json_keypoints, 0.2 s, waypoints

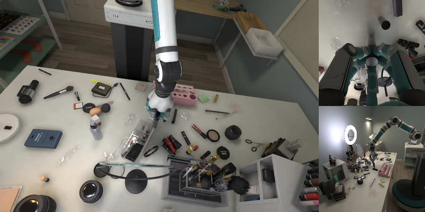R 613 214 115, 0 0 -100, 99 14 0, 19, tips 0 -18 147, 18 -6 146, 11 14 146, -10 14 146, -17 -5 146. Base. Camera 973 160 661, -60 9 -80, -4 99 14
{"arm": {"points": [612.8, 213.9, 234.9, 593.3, 211.3, 114.9, 632.0, 216.9, 114.8], "thumb": [0.0, -17.7, 146.7], "index": [17.8, -5.8, 145.7], "middle": [10.6, 14.2, 146.5], "ring": [-10.2, 13.9, 146.1], "little": [-17.2, -5.1, 146.1]}, "base": [0.0, 0.0, 0.000]}

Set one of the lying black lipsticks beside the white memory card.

{"arm": {"points": [612.8, 214.1, 235.1, 591.8, 211.2, 115.1, 633.3, 217.3, 115.1], "thumb": [0.0, -18.8, 146.7], "index": [18.9, -6.0, 145.8], "middle": [11.2, 15.8, 147.0], "ring": [-11.7, 15.6, 146.4], "little": [-18.3, -5.2, 146.2]}}
